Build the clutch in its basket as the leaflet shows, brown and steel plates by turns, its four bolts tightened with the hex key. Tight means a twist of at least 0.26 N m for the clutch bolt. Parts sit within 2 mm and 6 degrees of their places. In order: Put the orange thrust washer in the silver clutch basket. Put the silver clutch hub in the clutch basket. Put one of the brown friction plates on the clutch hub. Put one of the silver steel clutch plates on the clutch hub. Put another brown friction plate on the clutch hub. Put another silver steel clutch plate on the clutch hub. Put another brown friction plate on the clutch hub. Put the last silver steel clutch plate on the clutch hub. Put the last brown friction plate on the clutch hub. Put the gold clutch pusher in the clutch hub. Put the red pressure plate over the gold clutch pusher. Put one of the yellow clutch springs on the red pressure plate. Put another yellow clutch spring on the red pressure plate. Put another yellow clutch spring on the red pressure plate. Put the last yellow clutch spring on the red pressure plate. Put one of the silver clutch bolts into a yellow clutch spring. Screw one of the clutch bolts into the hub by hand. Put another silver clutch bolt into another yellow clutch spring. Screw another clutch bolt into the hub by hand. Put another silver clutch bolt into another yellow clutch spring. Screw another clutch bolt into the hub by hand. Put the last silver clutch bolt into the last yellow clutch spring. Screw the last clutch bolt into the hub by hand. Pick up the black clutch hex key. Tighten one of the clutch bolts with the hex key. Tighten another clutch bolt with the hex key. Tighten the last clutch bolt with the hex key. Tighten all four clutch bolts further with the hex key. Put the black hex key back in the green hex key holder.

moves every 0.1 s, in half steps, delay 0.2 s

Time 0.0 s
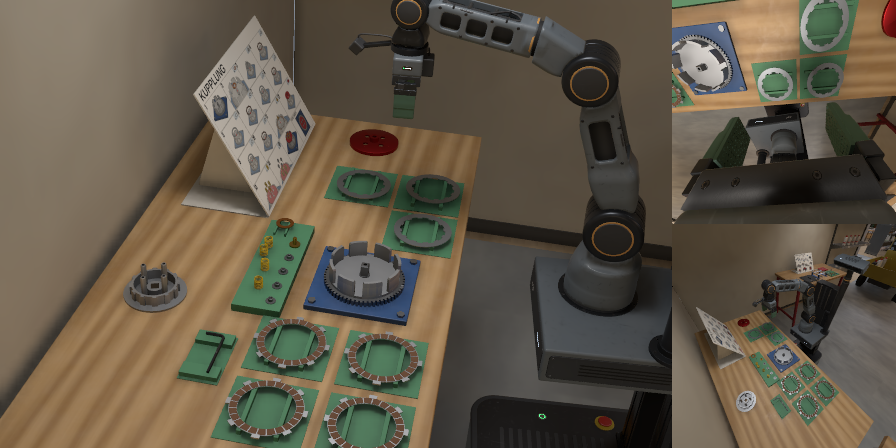C534 R540704653499600501512500599094e619673628

hold
R500496500
R500490500e500490500
R500480500e500476500
R500468500e500466500
R500458500e500462500
R500452500e497460501
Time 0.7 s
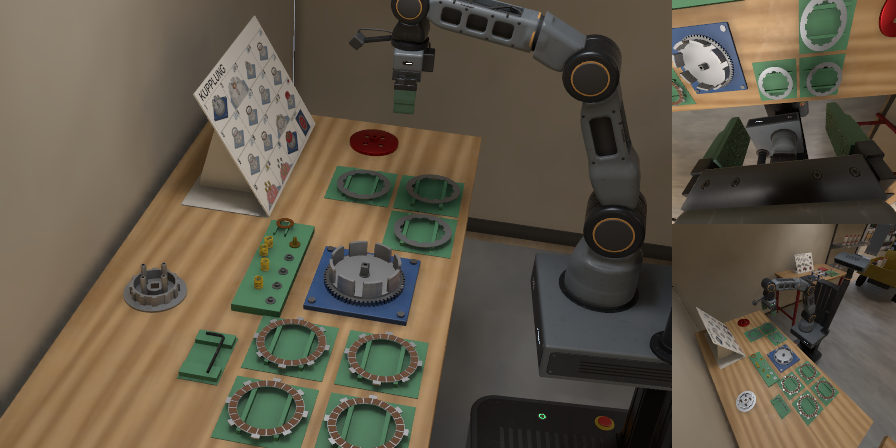C534 R540700653499600500512500599094e619671628

R500450500e497460501
R500456500e500460500
R500460500e500460500
R500460500e500460500
R500462500e500460500
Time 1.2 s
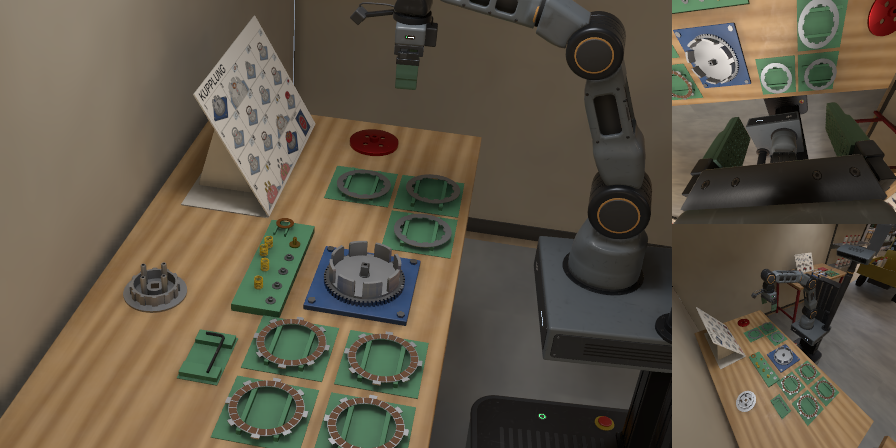C534 R540687653499600500512500599094e619658629

R500460500e500460500
R500460500e500460500
R500460500e500460500
R500462500e500460500
R500460500e500460500
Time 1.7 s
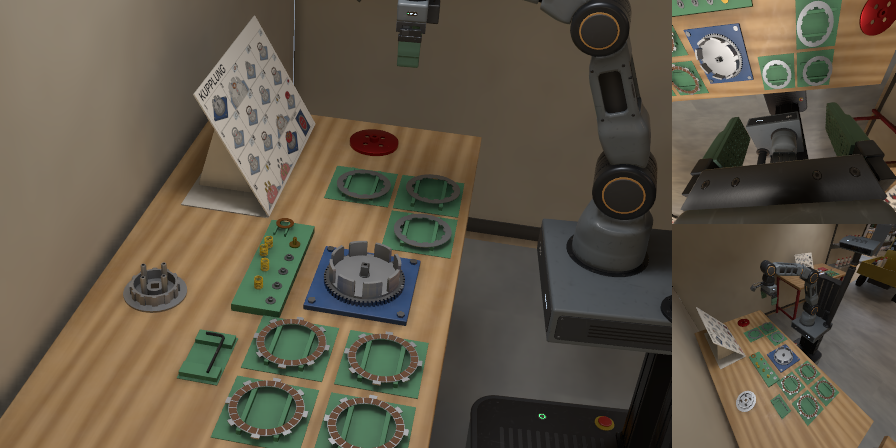C534 R540677653499600500512500599094e619649629

R500460500e500460500
R500460500e500460500
R500460500e500460500
R500462500e500460500
R500462500e500460500
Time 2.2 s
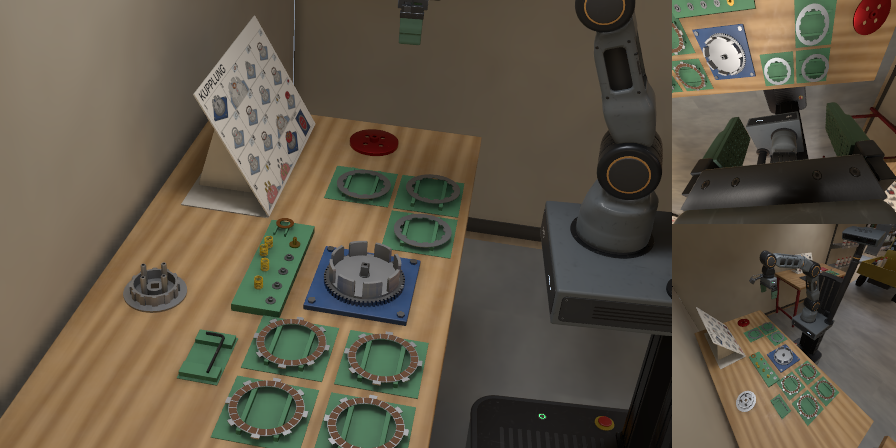C534 R540665653499600500512500599094e619636629

R500460500e500460500
R500460500e500460500
R499464502e500460500
R499470502e503458499
R500480500e503468499
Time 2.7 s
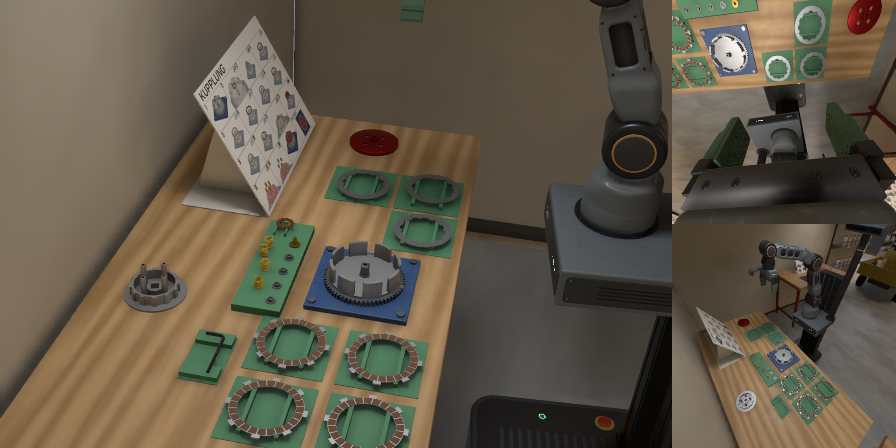C534 R540655653499600500512500599094e619627629

Re503486499
hold
R500498500
hold
hold
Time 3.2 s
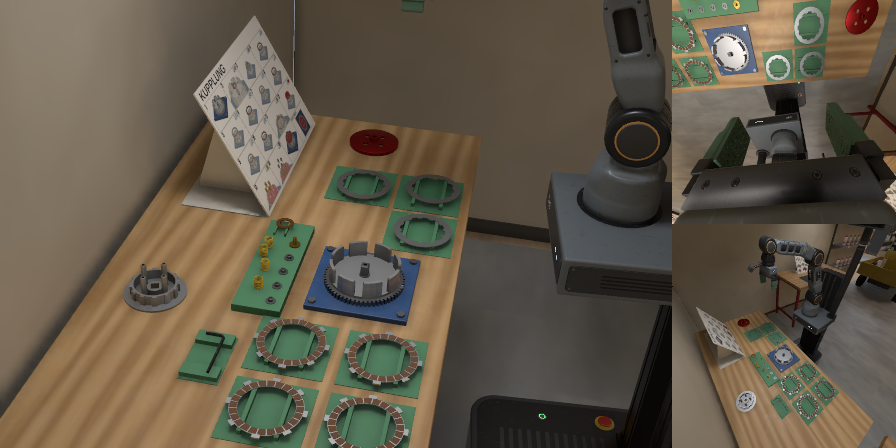C534 R540652653499600501512500599094e619621628

hold
B500500503
B501500511
B503500521
B504500531
B505500539
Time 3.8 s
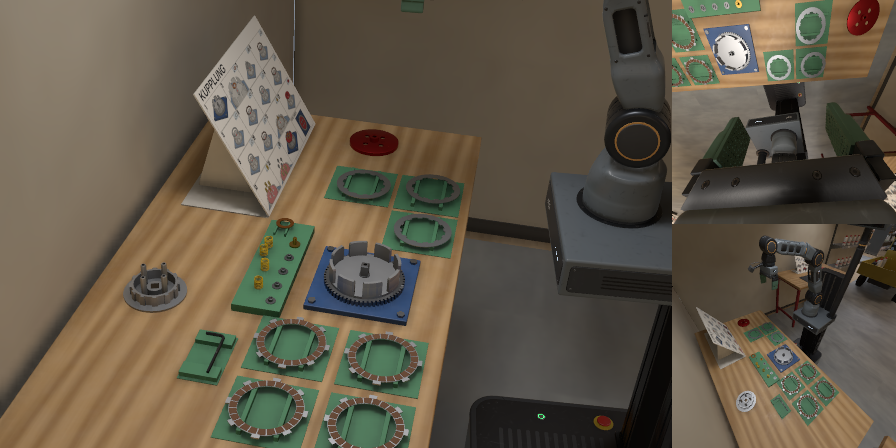C534 R539651650499600500509500600094e618621627

R501498498 B506500547
B508500554
R499500497 B508500560
B509501566
B510501571
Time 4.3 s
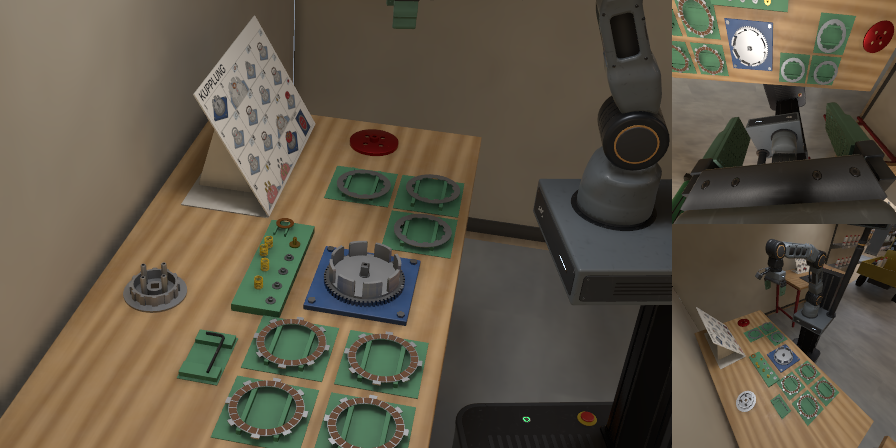C534 R532651630499600500493500600094e615621622

B510501575
B510501578
B511501581
B511501581
B511501581
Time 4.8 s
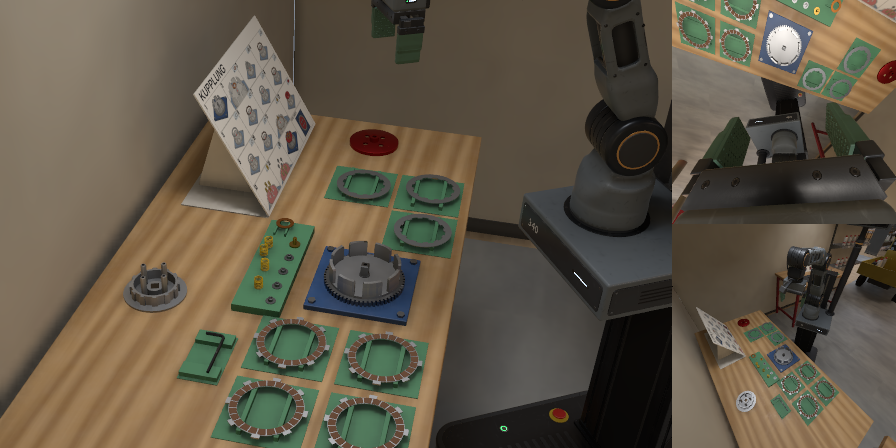C534 R529651594499600500465500594094e610621610

B511501580
B510501578
B510501574
B509501570
B509501564
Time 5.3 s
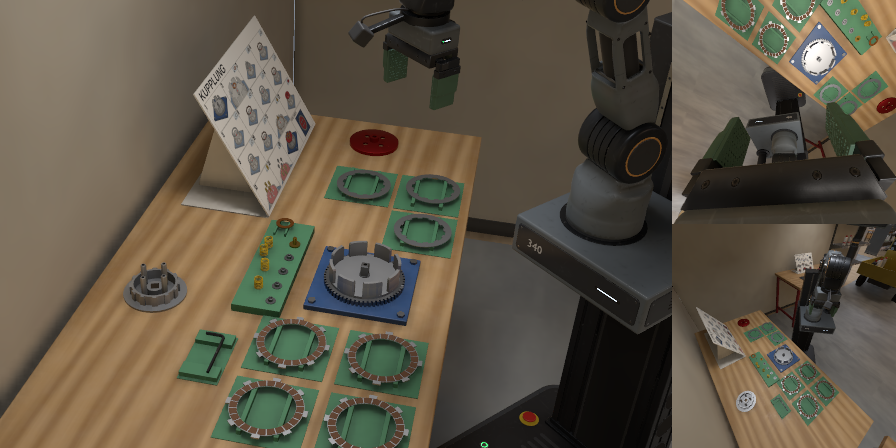C534 R537651553499600500436500577094e610621594

B508501558
B507501551
B506501544
B505500536
B503500527
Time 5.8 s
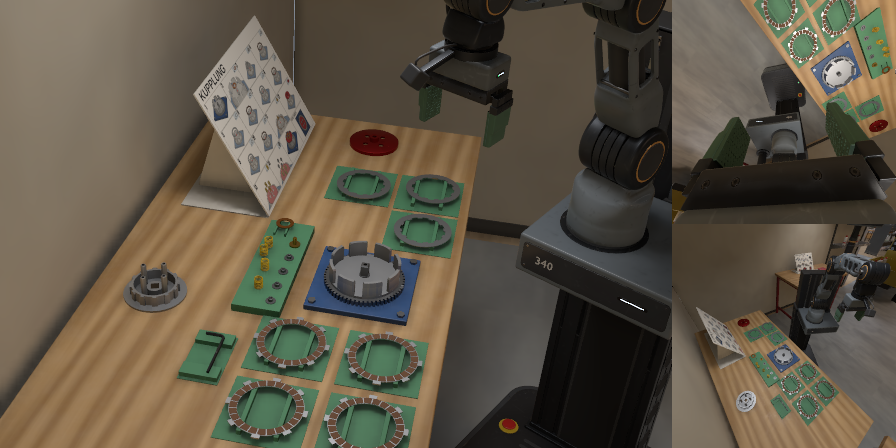C534 R549651531499600500422500563094e612621585

R497500501 B502500518
B501500510
R497500501 B503500502
B511500496
B522500490
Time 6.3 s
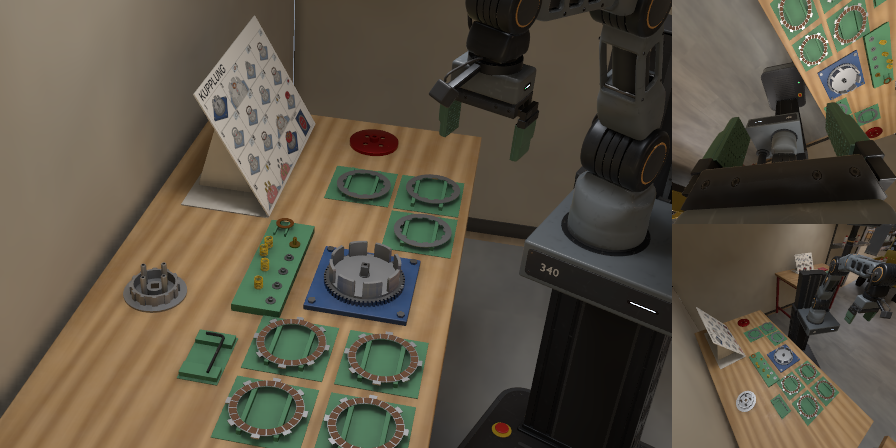C534 R554651523499600500418500557094e613621581

B533500485
B543499481
B551499478
B558499477
R498500499 B563499476
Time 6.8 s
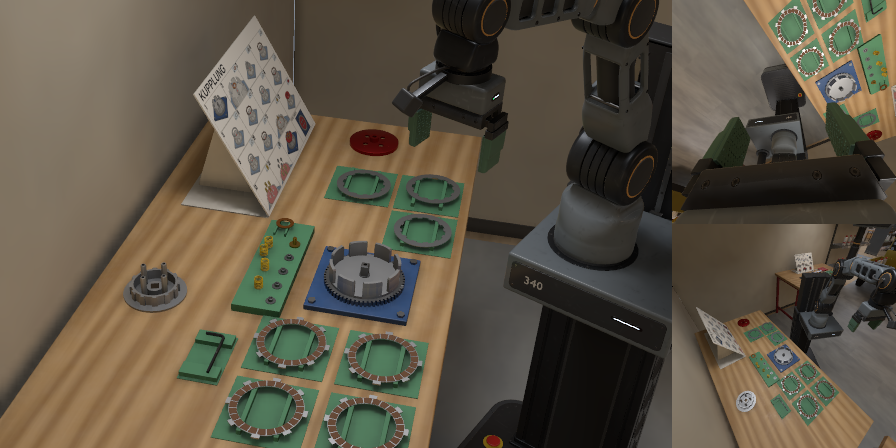C534 R541651514499600499420500561094e604621571

B565499475
B566498475
B565498475
B562499477
B556499480
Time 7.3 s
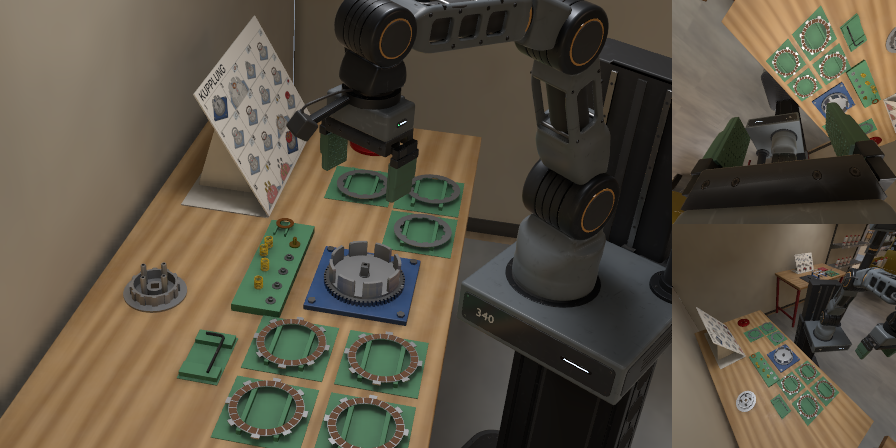C534 R511651496499600500426500568094e580621547

B550499481
B541499484
R502500501 B531499489
B521500493
B510500498
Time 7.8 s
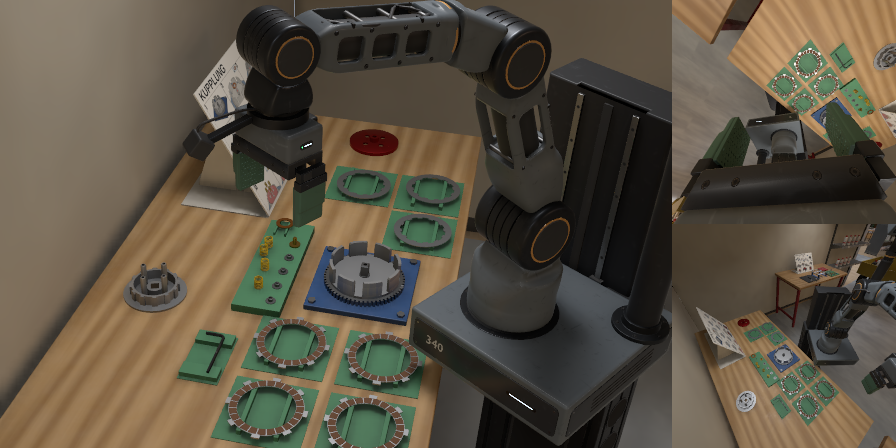C534 R485652482499600500432500573094e555621527

hold
hold
hold
hold
R501514522500504500460
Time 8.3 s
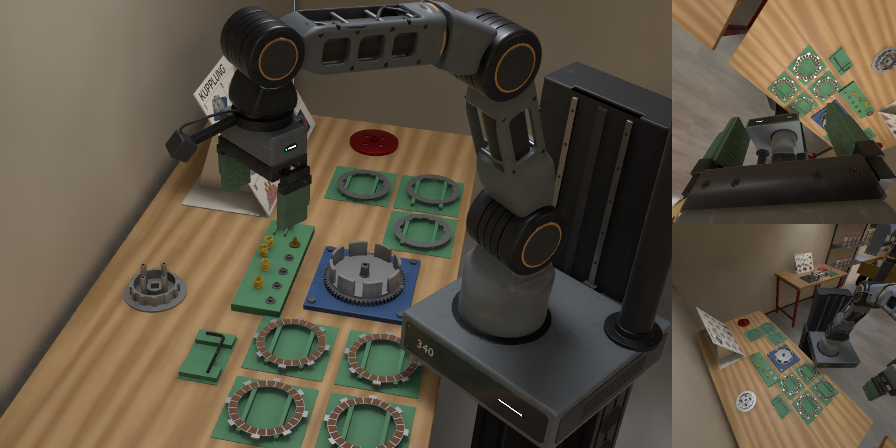C534 R483651482499600500432500573094e553621526

R502530548500508500460
R500544570500512500460
R499554585500514500460
R501558592500516500463
R502558594500516500500
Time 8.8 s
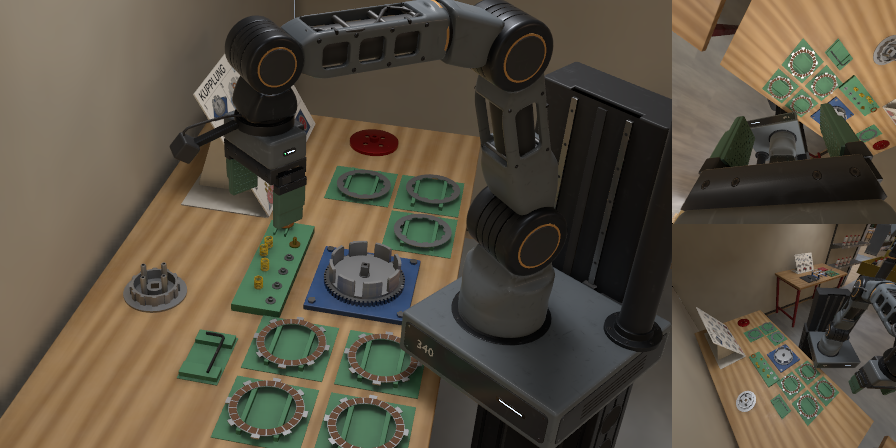C534 R483659493499600500437500578077e558619530

R500560594500516500500
R500560594502516501500
R501560592502516501500
R501558592500518500500
R500558594501516498500
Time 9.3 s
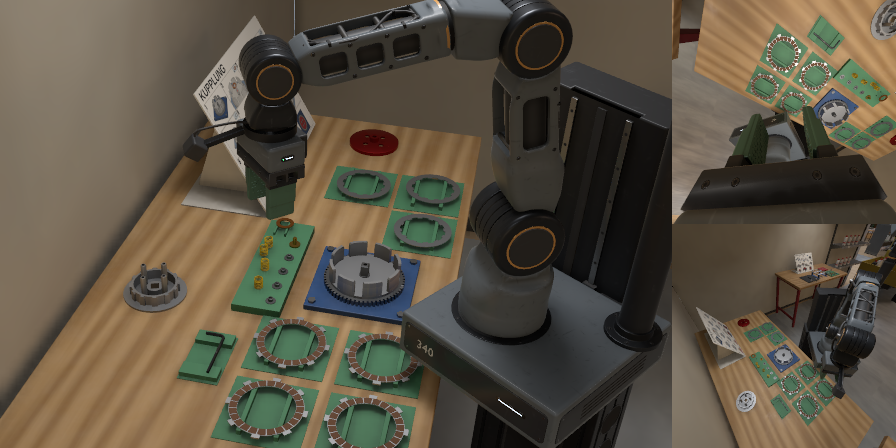C534 R483676519499600500450500586045e566618537

R500560594503516499500
R501562592502516501500
R499560591502516501500
R498558593502516501500
R498560593500516500500
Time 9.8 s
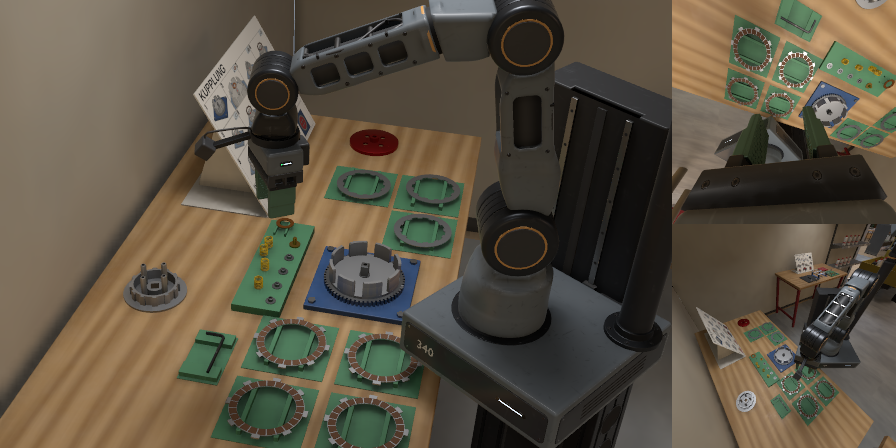C534 R484692544500600499464500593045e565618539

R500560594500516500500
R500560594502516501500
R498560593503516499500
R498562593503516499500
R498562593502516501500
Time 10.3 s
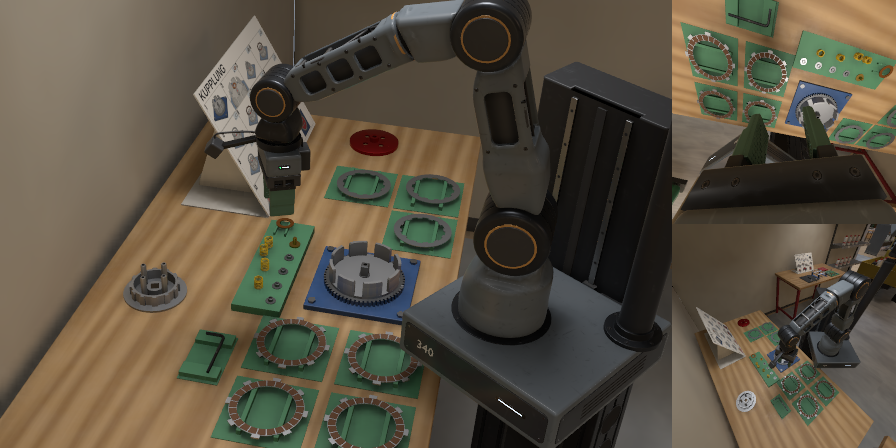C534 R484709570500600499479501598045e556619545

R500560594502516501500
R500560594500516500500
R496560594500516500500
R496560594502516501500
R498560593502516501500
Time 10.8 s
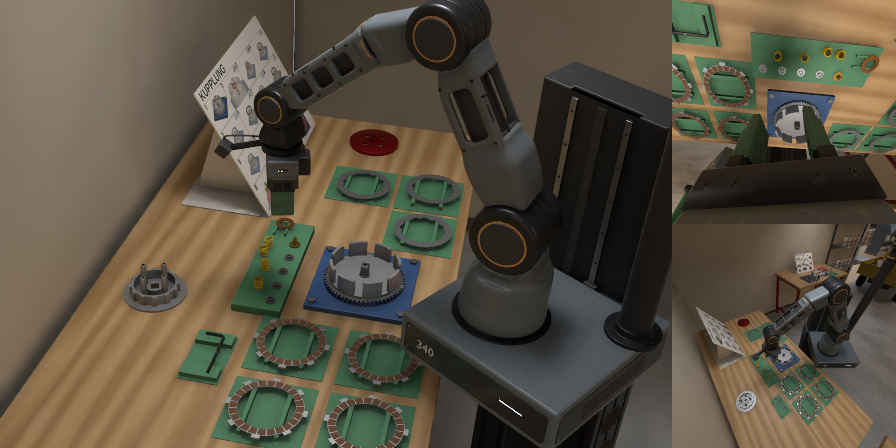C534 R484726595500600499494501600045e543626557

R500562594502516501500
R497562595502516501500
R497562595503516499500
R498562593503516499500
R498562589500516500500
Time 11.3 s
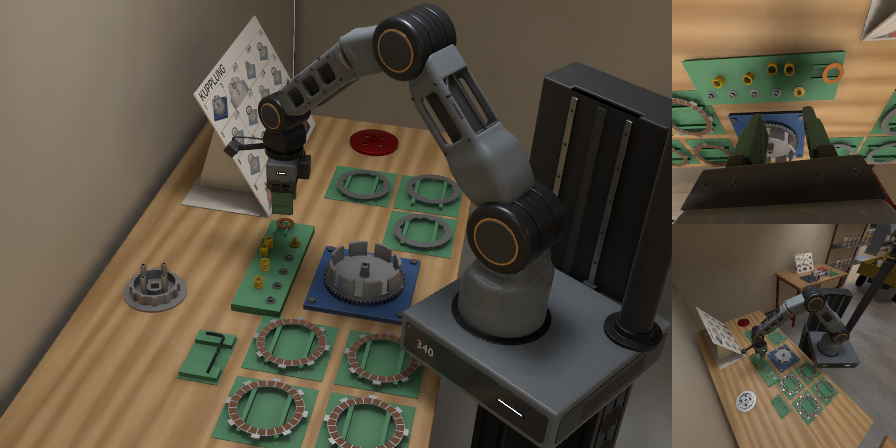C534 R484744623500600500511500599045e532642578

R497560578500514500500
R497554550502510501500
R497542520
R496522505
hold
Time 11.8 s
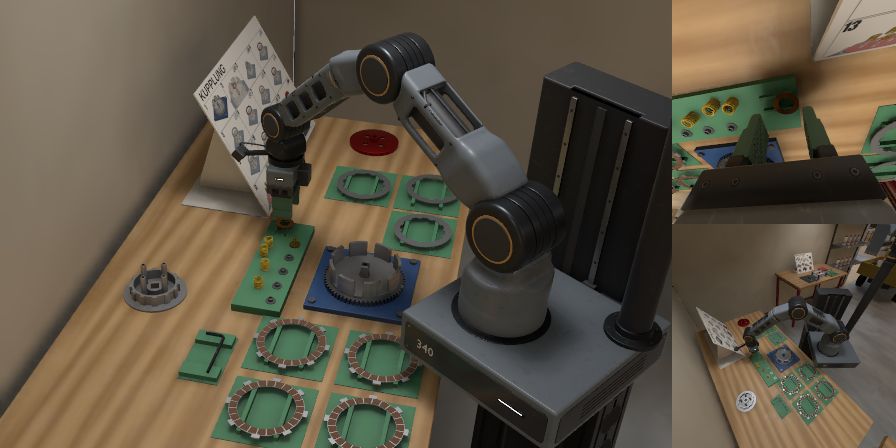C534 R484759640500600500521500598045e528658590

hold
hold
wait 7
R502514501
R502528501
R501530503
